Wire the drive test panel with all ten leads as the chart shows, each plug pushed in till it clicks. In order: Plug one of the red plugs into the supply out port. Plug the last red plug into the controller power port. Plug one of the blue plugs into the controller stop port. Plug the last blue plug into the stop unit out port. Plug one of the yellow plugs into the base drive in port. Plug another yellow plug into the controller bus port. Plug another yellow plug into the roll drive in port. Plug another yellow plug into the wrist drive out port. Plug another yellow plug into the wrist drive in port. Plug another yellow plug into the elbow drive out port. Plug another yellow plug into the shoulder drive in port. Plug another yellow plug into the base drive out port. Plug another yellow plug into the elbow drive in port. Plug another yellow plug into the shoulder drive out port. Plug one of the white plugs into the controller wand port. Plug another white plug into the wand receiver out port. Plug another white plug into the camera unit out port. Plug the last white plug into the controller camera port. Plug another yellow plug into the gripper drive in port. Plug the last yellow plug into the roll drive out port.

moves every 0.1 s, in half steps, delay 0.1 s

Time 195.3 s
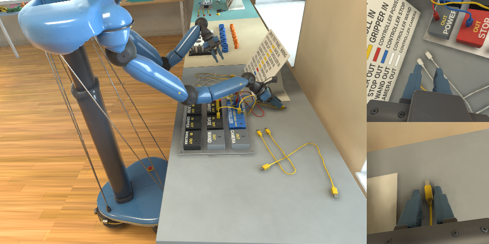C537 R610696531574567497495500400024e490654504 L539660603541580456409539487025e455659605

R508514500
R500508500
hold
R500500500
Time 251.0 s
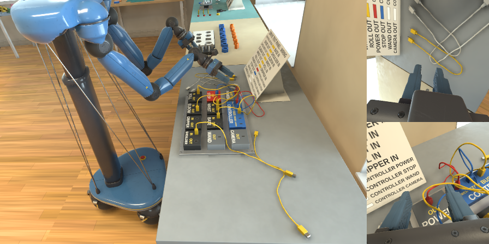C537 R549668556577550461455500411060e443665537 L509657627558581494419558509025e423671623

B509431474
B509431475
B509432475
B509433475
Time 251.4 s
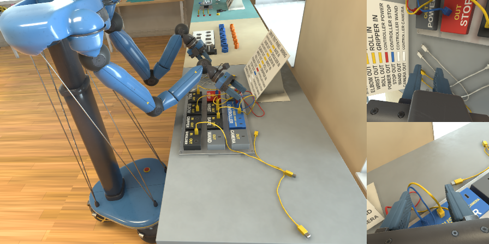C537 R558668506573550454447500415060e450665494 L524657581557581489421558517025e439671581

B508436476
B508439477
B508444479
B507448481
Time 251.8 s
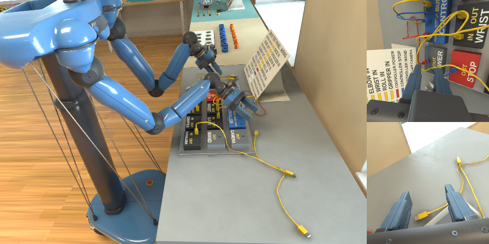C537 R561668471570550450442500419060e452665469 L532657547557581485422558522025e446671557

B506454483
B506460485
B505466487
B504473490
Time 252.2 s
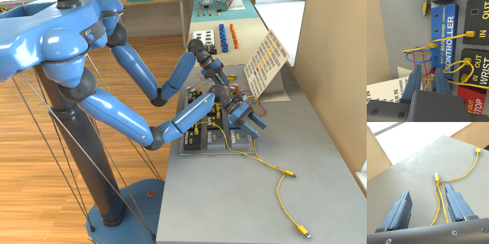C537 R562668443568550446438500422060e453665445 L537657520556581483423558526025e452671532

B503481492
L499500504 B502488495
hold
hold
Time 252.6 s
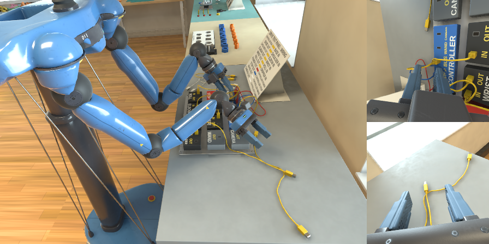C537 R562668431567550445436500423060e453665434 L538657510555581482424558527025e454671522

hold
hold
hold
hold
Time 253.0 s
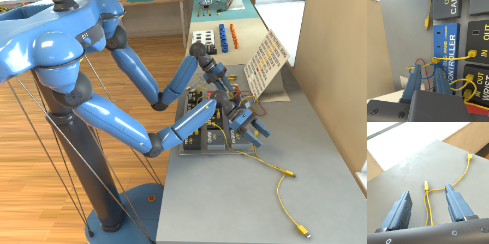C537 R562668433567550445436500423060e453665434 L538657511555581481424559527025e454671522

R503508497500500500465
R511520497
R527548490
R541572481
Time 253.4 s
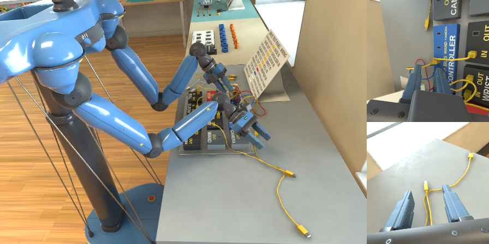C537 R564671432567550445436500423044e454665433 L538657510555581481424559527025e454671521

R546584478
R544582478
R530558484
R514528494501498499500
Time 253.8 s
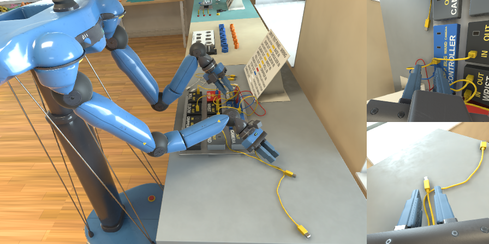C537 R573689427566550444436499423025e458662432 L538657510555581481424558527025e454671522

R506510500
hold
hold
hold
R506502494
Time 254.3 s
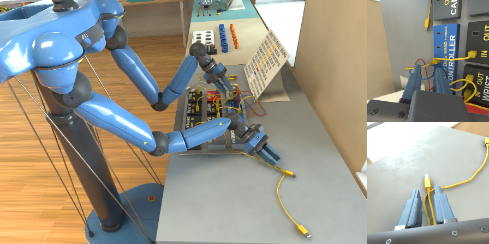C537 R574691427567550445437500423025e460661432 L538657510555581481424559527025e454671522

R514504489
R528510477
R539518468
R539524471499500501500
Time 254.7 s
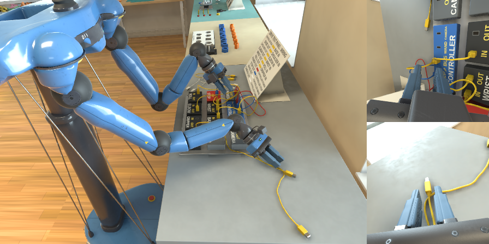C537 R578692424567550445437500423025e462660431 L538657510555581481424559527025e454671522

R531526477
R517522486
R506516494
R501508499
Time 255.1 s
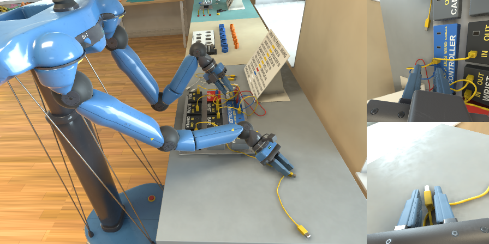C537 R585698418567550445436499423025e469654430 L538657510555581481424558527025e454671522

hold
R500500500
R500500500501500501475
hold
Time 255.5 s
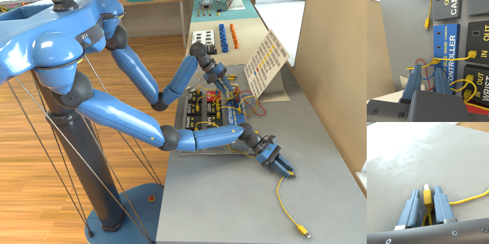C537 R585699418567550445437500423025e470654430 L538657510555581481424559527025e454671522

hold
hold
hold
hold
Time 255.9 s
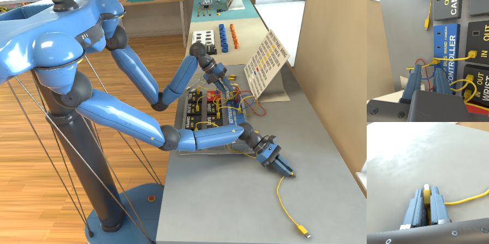C537 R585699418567551445437500423012e470654430 L538657510555581481424559527025e454671522

hold
hold
R500480500
R500458500501502499500
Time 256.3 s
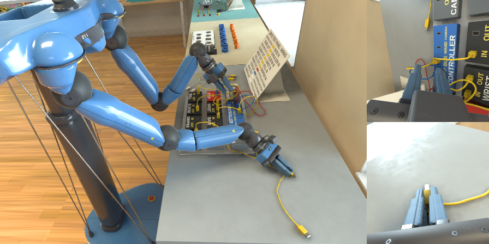C537 R585699418567551445437499423012e470654430 L538657510555581481424559527025e454671522

R494434500504504496500
R489420500510508493500
R477440497522518486500
R465468496534528480500
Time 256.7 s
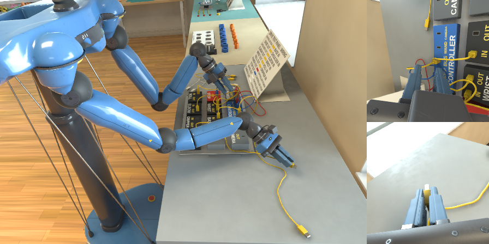C537 R583684418566551445433508426012e467656430 L538657510555581481424558527025e454671522

R455482495542536474500
R452484495546540470500
R449484495549542470500
R449484495549542470500
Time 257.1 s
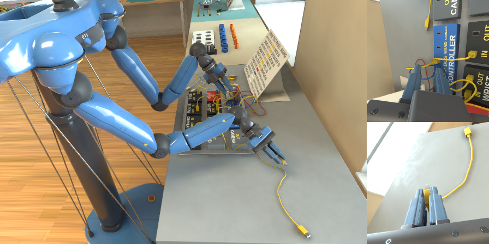C537 R573680417562556446422543455012e461661428 L538657510555581481424558527025e454671522

R449484495548542471500
R449484495548540471500
R449484495548540471500
R450484493548540474500
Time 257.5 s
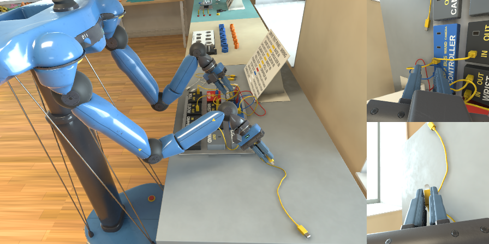C537 R562676416560562449428570501012e455665427 L538657510555581481424558527025e454671522

R450484493546540475500
R449484495546542475500
R449484495546542475500
R449484495545540477500
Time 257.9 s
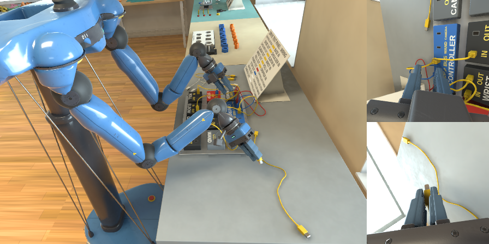C537 R550672415557568454450573546012e449669425 L538657510555581481424558527025e454671522

R449486495545540480500
R450484493545540480500
R450484493545540480500
R449484495545538483500
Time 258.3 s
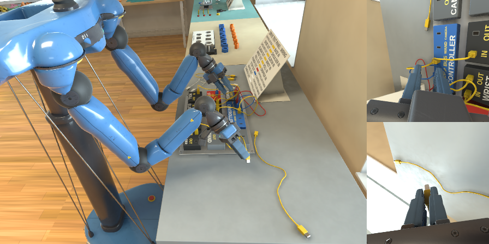C537 R539669414557573461482557580012e443672422 L538657510555581481424559527025e454671522

R449484495544538484500
R449484495544538484500
R450484496544538484500
R452484495541536487500
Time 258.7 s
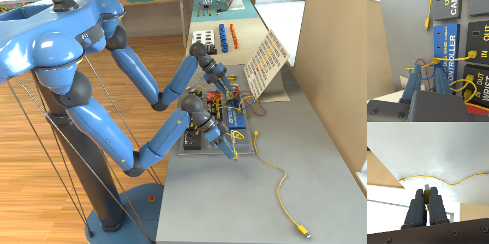C537 R526665414557577472518522596012e435674419 L538657510555581481424559527025e454671522

R456486493537532491500
R465488496531526491500
R476492499520518494500
R487498499510510498500
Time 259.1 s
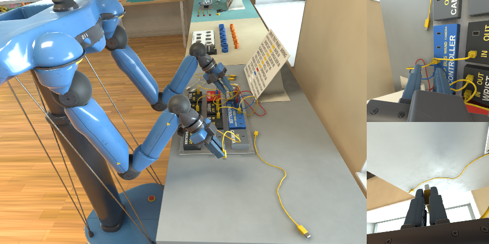C537 R518662413558579478536499593012e432675418 L538657510555581481424559527025e454671522

hold
hold
hold
R500498500 B497502500
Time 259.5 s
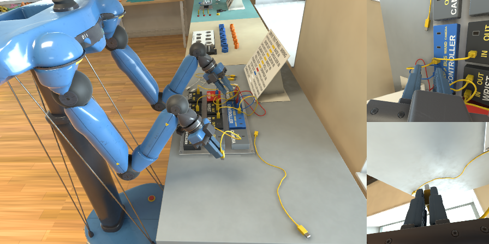C537 R518663413557579479539497592012e431676417 L538657510555581481424558527025e454671522

B490505500
B480510500
B470515500
B461519500
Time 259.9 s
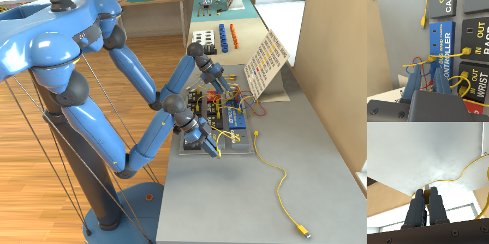C537 R513663416557580479539497592012e427676420 L533658513555581482423558527025e450671524

B455522500
B451525500
B450525500
B450524501
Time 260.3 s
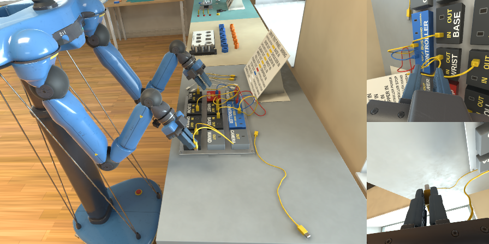C537 R492662428557579479539497592012e409676431 L512657526555581481424559527025e432671535

B454523501
B459521500
B467517500
B476512500
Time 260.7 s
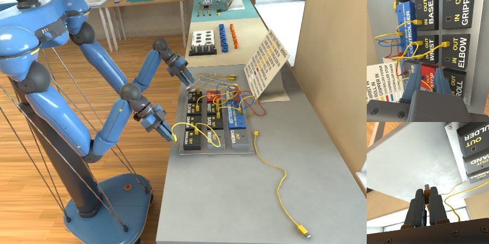C537 R473662440557579479539497592012e389676443 L493657537556581481424559527025e412671547

B486506500
hold
hold
hold
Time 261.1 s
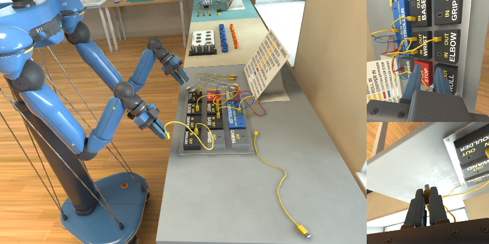C537 R468662442557579479539497592012e382676447 L488657540556581481424559527025e405671551

hold
hold
hold
hold
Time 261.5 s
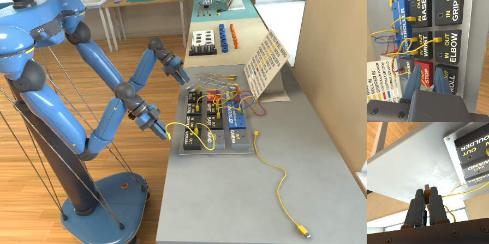C537 R468662442557579479539497592012e382676447 L489657540556581481424559527025e405671551

hold
hold
hold
hold
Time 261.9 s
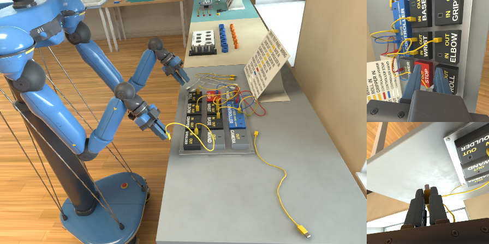C537 R468662442557579479539497592012e382676447 L489657540555581481423558527025e405671551

R497498509
R497498520500496500500
R496498550501492499500
R494496581501488499500
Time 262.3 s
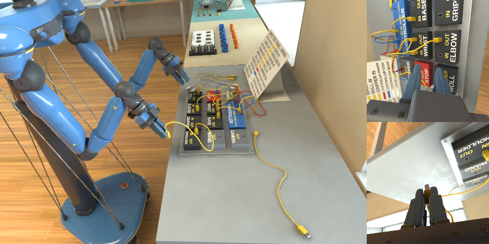C537 R468662446558579480537497593012e382676447 L489657540555581481424559527025e405671551

R493496608501484499500
R499496624503482500500
R523498631501478504500
R552500630500476508500
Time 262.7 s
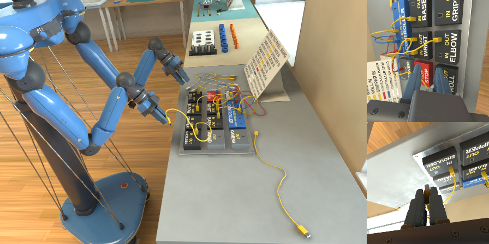C537 R469661474560579489523496597012e386674456 L488657540556581481424559527025e405671551

R590506614499478513500
R623510589499480516500
R642514558499484513500
R647518532500490508500
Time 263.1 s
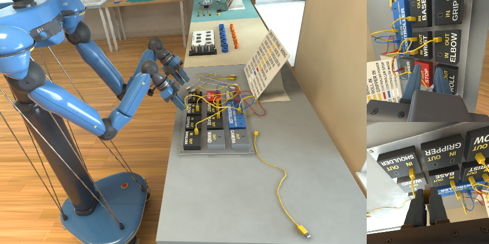C537 R490663493553585495510499599012e401665466 L489657540556581481424559527025e405671551

R635520514500494503500
R616520502
R583536495
R554552494501500499500
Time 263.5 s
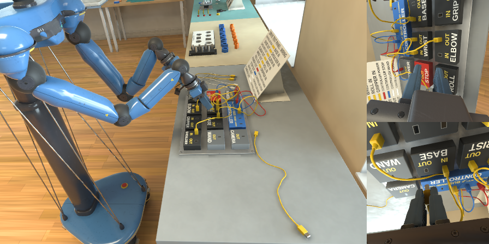C537 R518668496550586496507500600012e420651470 L489657540555581481424558527025e405671551

R530554493
R514548494
R504530496
hold
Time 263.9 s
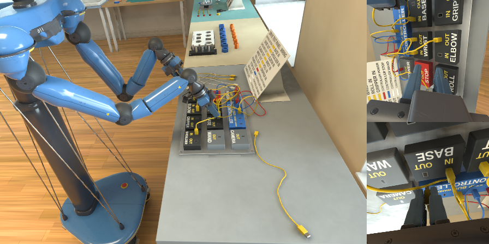C537 R523680496550586496507500600012e422649469 L489657540555581481423558527025e405671551

hold
hold
R499488499
R493478499
R476482502
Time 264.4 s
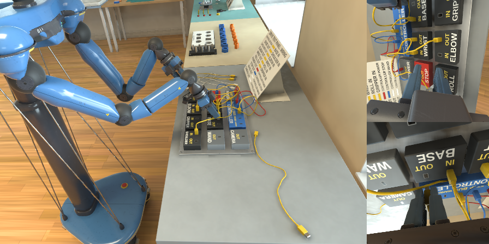C537 R523679495551586497507500600012e422650468 L489657540555581481423558527025e405671551

R462494502
R465500502
R476500502
R489500500
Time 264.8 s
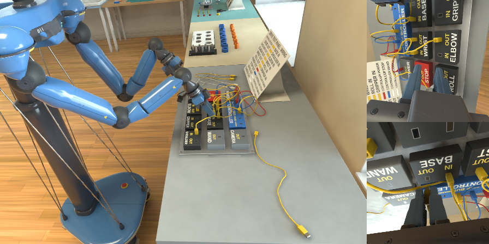C537 R517677496551586497507500600012e418653468 L489657540555581481424559527025e405671551

hold
hold
hold
R500514500
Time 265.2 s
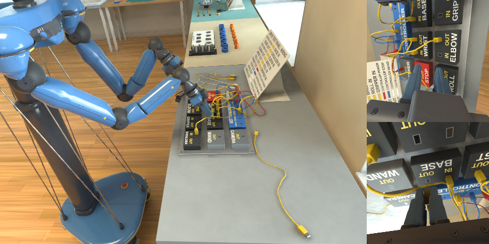C537 R515677496551586497507500600012e417654468 L489657540555581481423558527025e405671551

R500530500
R500536500
R500532500
R499524499
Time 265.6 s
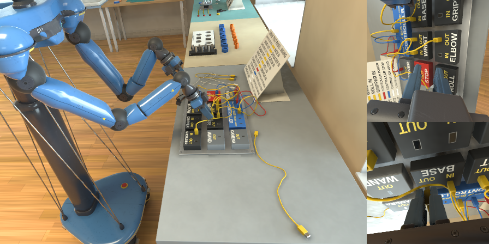C537 R516683496550586496507500600012e415656467 L489657540555581481424558527025e405671551

R499514499
R503506500
R506502500
R511498500
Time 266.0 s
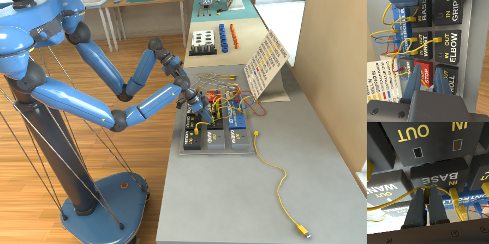C537 R516686496551586496507500600012e415656467 L489657540555581481424559527025e405671551

R518498498
R523498497
R524500498
R521500501
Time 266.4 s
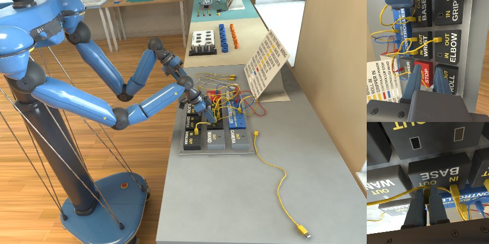C537 R520686495550586496507500600012e419653468 L489657540555581481424559527025e405671551

R517500500
R510498498500500500500
R503500500
R500504500
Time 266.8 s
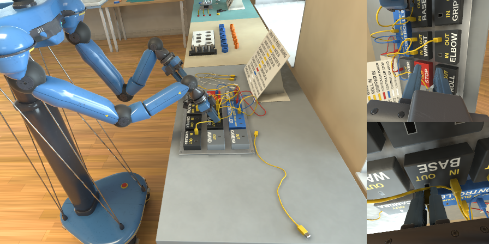C537 R523686495550586496507500600012e421651468 L489657540555581481424558527025e405671551

R500508500
R500512500
R500512500
hold
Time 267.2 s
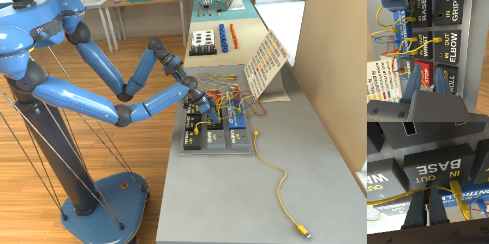C537 R523687495551586496507500600012e421651468 L489657540556581481424559527025e405671551

hold
hold
R500506500
R500504500
R500502500
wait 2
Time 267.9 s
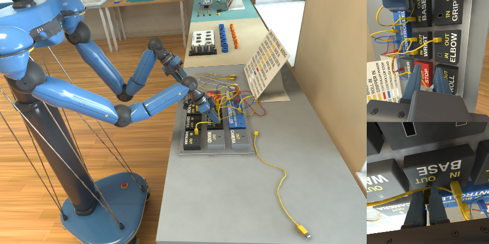C537 R523688495551586496507500600012e421651468 L489657540555581481424559527025e405671551

R500504500
R500506500
hold
R500508500
hold
R500510500
hold
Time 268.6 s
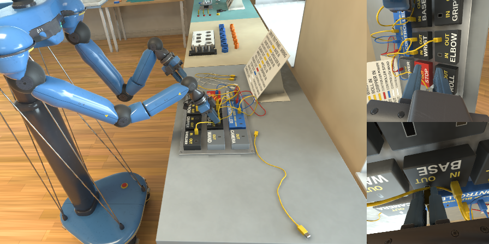C537 R523688495551586496507500600012e421651468 L488657540556581481424559527025e405671551

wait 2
R500508500
R500510500
R500512500
R500514500
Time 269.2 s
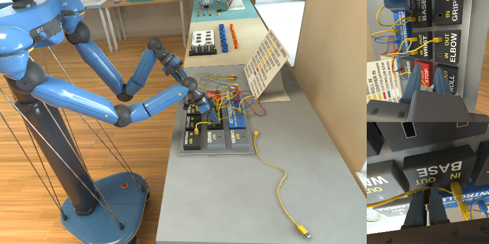C537 R523688495551586496507500600012e421651468 L488657540556581481424559527025e405671551

R499516499
R499518499
R499520499
hold
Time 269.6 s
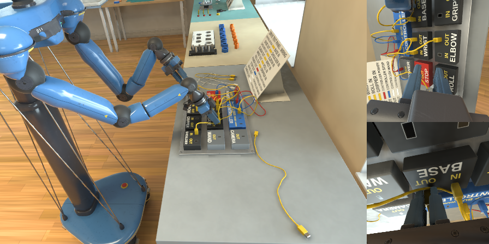C537 R523689495552586496507500600012e420651468 L488657540556581481424559527025e405671551

R500520500499500501500
R500522500
R500522497
R500522497500500503500
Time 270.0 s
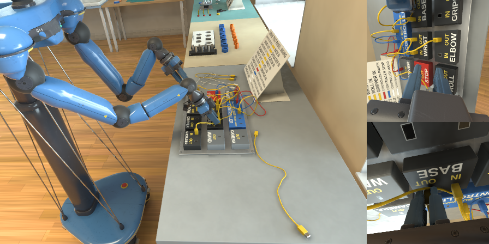C537 R523689495553585496507500600012e420652468 L488657540556581481424559527025e405671551

R500518497499500501500
R500516497
R500518497500500500500
R499520499
